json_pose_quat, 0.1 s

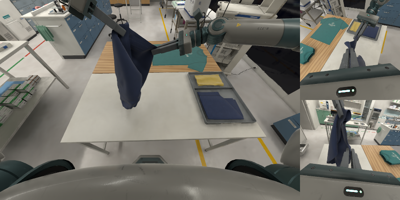R 610 -23 1272, 16 91 -38, 98 -17 1, 8. L 577 114 1370, 38 -60 -71, -85 -53 0, 5. Base. Head 0 54. Camera 129 0 1534, 58 0 -82, 0 -100 0
{"right": {"position": [0.610, -0.023, 1.272], "rotation": [0.354, -0.636, -0.536, -0.428], "gripper": 0.008}, "left": {"position": [0.577, 0.114, 1.370], "rotation": [0.185, 0.809, -0.446, 0.336], "gripper": 0.005}, "base": [0.000, 0.000, 0.000], "head": [0.000, 0.951]}

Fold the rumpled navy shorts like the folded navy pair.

{"right": {"position": [0.609, -0.040, 1.299], "rotation": [0.312, -0.657, -0.581, -0.365], "gripper": 0.006}, "left": {"position": [0.577, 0.114, 1.367], "rotation": [0.203, 0.785, -0.488, 0.325], "gripper": 0.000}}
